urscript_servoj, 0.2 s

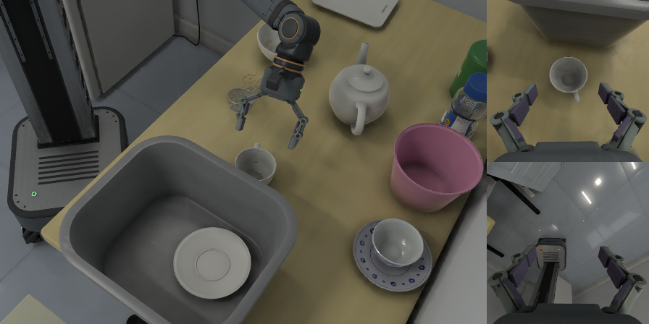R joints 57 0 59 0 -116 0, 641 -216 183, 0 0 -100, 0 -100 0, 106. L joints 17 58 60 90 -71 -65, 550 550 102, 53 -36 -77, -56 -83 0, 105. Torso joints 752. Camera 1181 339 940, -56 15 -81, 19 98 5
servoj([0.9880, 0.0010, 1.0352, 0.0008, -2.0214, -0.0008]) # right
rq_move(0) # right
servoj([0.2936, 1.0187, 1.0468, 1.5749, -1.2312, -1.1422]) # left
rq_move(3) # left
set_torso([0.752])

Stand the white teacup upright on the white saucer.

servoj([0.9895, 0.0011, 1.0320, 0.0010, -2.0199, -0.0008]) # right
servoj([0.3458, 0.9450, 0.9920, 1.4988, -1.2293, -1.1690]) # left
